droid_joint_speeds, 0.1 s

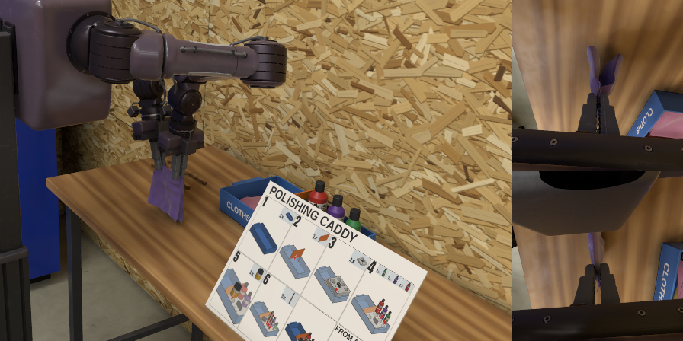R joints 86 25 -107 112 -70 -10 86, 366 -41 138, 0 7 -100, 100 -1 0, 6. L joints 77 39 -100 116 -60 -11 71, 366 39 137, -1 -31 -95, 100 -1 0, 3. Torso joints 876. Base. Camera -593 -1331 846, 64 67 -39, 74 -66 8

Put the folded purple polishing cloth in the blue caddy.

[-0.01, 0.29, -0.04, 0.33, 0.01, -0.16, 0.10, 0.94, -0.04, -0.24, 0.01, 0.03, -0.04, -0.14, 0.15, 0.99, 0.000, 0.000, 0.000, 0.00]
